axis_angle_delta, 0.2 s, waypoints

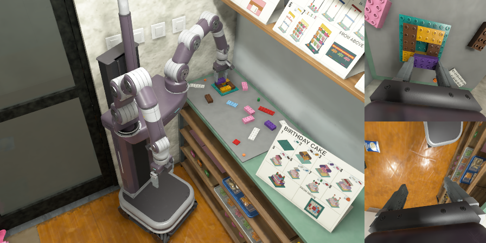R 325 -254 965, 0 0 -100, 0 100 0, 94. L 85 593 888, 0 1 -100, -41 -91 -1, 56. Base. Camera 977 -924 2231, -44 56 -70, 79 61 -2

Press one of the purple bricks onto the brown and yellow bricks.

right position: 0.0 0.0 0.0
left position: 0.0 -0.1 -1.4; rotation: -0.60 0.71 0.36 0.1; gripper: 4.7
base: 0.0 0.0 0.0
